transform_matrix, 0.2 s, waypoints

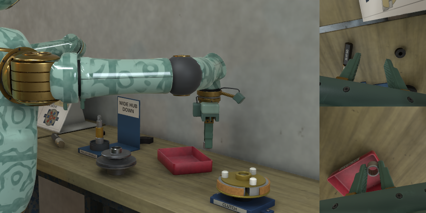R 606 -269 87, 0 -1 -100, -71 -70 0, 23. L 559 310 113, 0 0 -100, 92 -38 0, 50. Base. Camera -503 -1181 472, 69 69 -19, 71 -71 1
right matrix: 0.704 -0.710 0.004 0.606 -0.710 -0.704 -0.007 -0.269 0.008 0.002 -1.000 0.087; gripper: 0.023
left matrix: 0.385 0.923 0.001 0.559 0.923 -0.385 0.000 0.310 0.000 0.001 -1.000 0.113; gripper: 0.050
base: 0.000 0.000 0.000

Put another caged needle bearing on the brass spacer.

right matrix: 0.705 -0.709 0.001 0.590 -0.709 -0.705 -0.002 -0.216 0.002 0.001 -1.000 0.100; gripper: 0.016
left matrix: 0.385 0.923 0.002 0.559 0.923 -0.385 0.000 0.310 0.000 0.002 -1.000 0.113
